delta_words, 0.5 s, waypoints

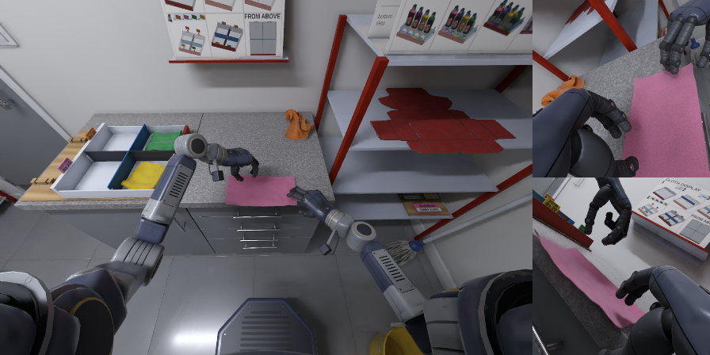R 111 625 366, -45 74 50, -50 -67 55, 65, tips 15 7 125, 24 87 125, 6 86 126, -10 40 66, -21 39 59. L -69 550 436, 12 99 6, -88 13 -46, 30, tips 15 -24 125, 24 -69 126, 7 -69 125, -10 -40 66, -21 -39 59. Base. Head 0 52. Camera 636, 0 79 61, 100 0 0

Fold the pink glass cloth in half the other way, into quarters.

R right 1 down 21 near 3 close 6t500502500i500497501m500498500r500500500l501501501 L right 0 open 1t500500500i500500500m500500500r501500500l500500500 B500500500
